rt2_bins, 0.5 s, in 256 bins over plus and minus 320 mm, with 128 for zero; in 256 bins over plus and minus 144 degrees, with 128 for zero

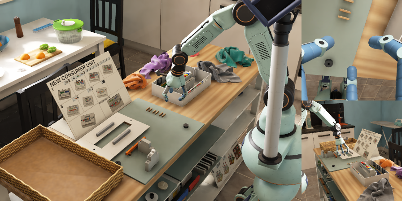R 456 77 143, 19 -12 -97, -25 -97 7, 60, tips 0 -38 147, 32 18 147, -33 19 147. Base. Camera -331 1342 1074, 49 -68 -54, -81 -59 0

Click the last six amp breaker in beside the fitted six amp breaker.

0 111 180 128 127 126 144 149 128 128 128 128 128 128 128 128 128 128 128 128
